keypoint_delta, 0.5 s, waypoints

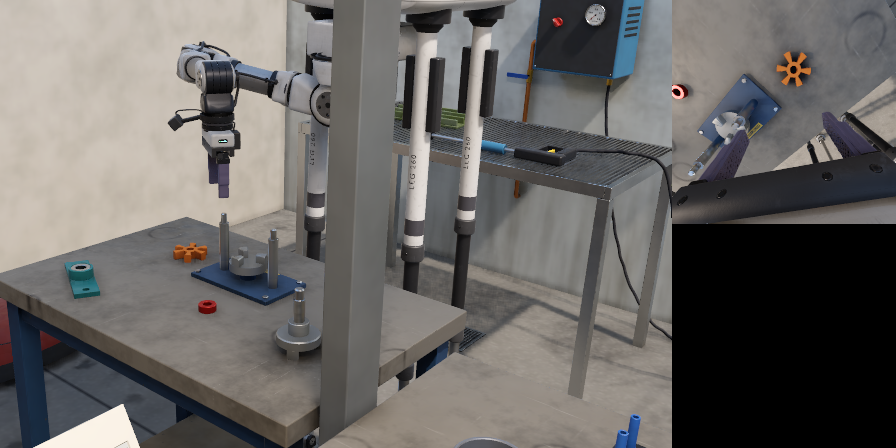R -229 481 1600, 1 100 0, -33 0 95, 96. Base. Camera 651, 1 33 94, 100 -4 0

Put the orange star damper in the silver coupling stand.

R439625513463500494536499507 B500500500
